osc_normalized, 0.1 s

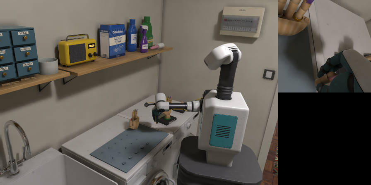R 355 -543 963, -17 5 -98, 47 -87 -13, 9, tips 15 35 124, 24 59 125, 6 59 125, -10 43 56, -22 42 51. Base. Camera 141 981 1761, 21 -91 -35, -97 -24 3

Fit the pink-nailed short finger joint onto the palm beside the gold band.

[0.066, -0.086, 0.049, 0.022, 0.005, 0.083, 1.00, 0.000, 0.000, 0.000, 0.000, 0.000, 0.000, 0.000, 0.000, 0.000, 0.000, 0.000, 0.000, 0.000, 0.000, 0.000, 0.000, 0.000, 0.000]
